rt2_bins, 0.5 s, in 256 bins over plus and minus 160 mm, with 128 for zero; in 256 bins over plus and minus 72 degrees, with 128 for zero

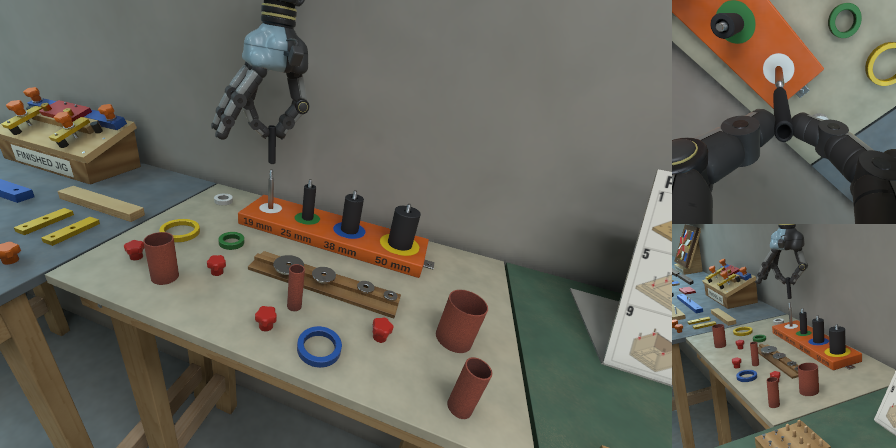R 708 -201 210, -2 4 -100, -51 86 4, 9, tips 0 -18 175, 30 100 175, 0 14 177, -30 98 175. Camera 49 -370 384, 87 2 -49, 9 -99 12

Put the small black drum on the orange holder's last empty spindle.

0 128 127 118 130 128 128 255 128 128 128 128 128 128 128 128 128 128 128 128
